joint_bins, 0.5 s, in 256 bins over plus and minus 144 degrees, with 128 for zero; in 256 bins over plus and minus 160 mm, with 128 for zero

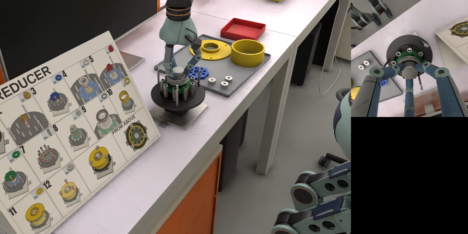R joints -21 29 100 -5 42 -6, 456 178 139, 0 0 -100, 87 50 0, 30, tips 0 -22 147, 20 12 146, -21 12 147. Torso joints 253. Base. Camera -3 918 657, 42 -67 -61, -85 -53 0

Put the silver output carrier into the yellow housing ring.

128 124 127 128 132 128 27 128 128 128 128 128 128 128 128 128 128 128 128 128
